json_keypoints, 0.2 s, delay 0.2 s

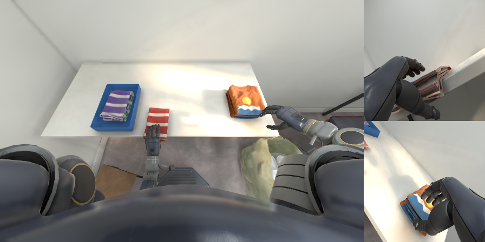R 358 -388 176, 32 19 -93, 81 46 38, 45, tips 15 17 124, 21 77 126, 4 76 125, -12 76 122, -28 79 109. L 364 136 5, 88 0 -47, -47 0 -88, 90, tips 15 6 125, 21 -99 125, 4 -99 125, -12 -100 122, -28 -99 105. Base. Head 0 62. Camera 95 -2 666, 47 0 -88, 0 -100 0
{"right": {"points": [318.9, -411.3, 286.7, 331.7, -402.8, 163.4, 383.8, -373.3, 187.7], "thumb": [14.9, 17.0, 124.5], "index": [21.1, 76.8, 125.7], "middle": [3.7, 76.5, 125.4], "ring": [-12.4, 76.3, 121.6], "little": [-27.6, 78.9, 109.2]}, "left": {"points": [258.1, 135.3, 61.9, 338.1, 135.7, -43.1, 389.9, 135.6, 53.9], "thumb": [14.9, 5.7, 124.5], "index": [20.8, -99.0, 125.4], "middle": [4.0, -99.3, 125.3], "ring": [-12.3, -99.7, 121.7], "little": [-28.0, -99.3, 105.0]}, "base": [0.0, 0.0, 0.000], "head": [-0.001, 1.081]}

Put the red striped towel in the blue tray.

{"right": {"points": [318.9, -411.4, 286.7, 331.5, -402.9, 163.4, 383.7, -373.3, 187.7], "thumb": [14.9, 16.7, 124.8], "index": [21.1, 76.8, 125.9], "middle": [3.9, 75.7, 125.1], "ring": [-12.4, 76.5, 121.6], "little": [-27.6, 78.1, 109.3]}, "left": {"points": [256.4, 134.8, 69.9, 338.6, 135.3, -33.4, 388.2, 135.1, 64.6], "thumb": [15.0, 5.4, 124.6], "index": [20.7, -99.2, 125.3], "middle": [4.1, -99.5, 125.3], "ring": [-12.2, -99.5, 121.3], "little": [-28.0, -99.5, 105.0]}}
